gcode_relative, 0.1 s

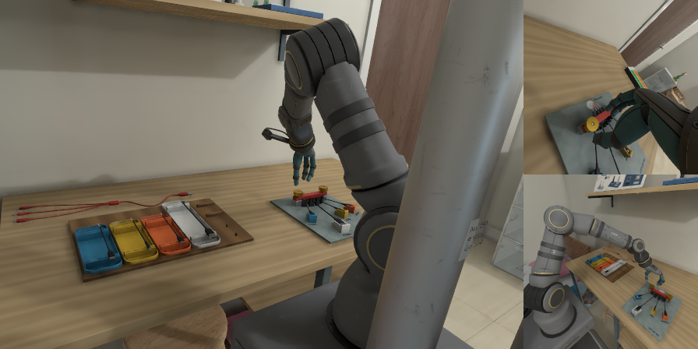R 490 -201 90, 0 1 -100, 36 -93 -1, 42, tips 13 12 104, 20 67 105, 5 67 105. Base. Camera -179 406 409, 77 -54 -33, -55 -83 9

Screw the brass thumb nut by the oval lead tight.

G91 G1 X-6.0 Y-1.9 Z8.7 A-0.4 B-0.2 C4.0 S75.0
M100 (thumb) 0.0 -4.3 0.1
M100 (index) 0.0 5.5 0.1
M100 (middle) 0.0 5.4 0.1
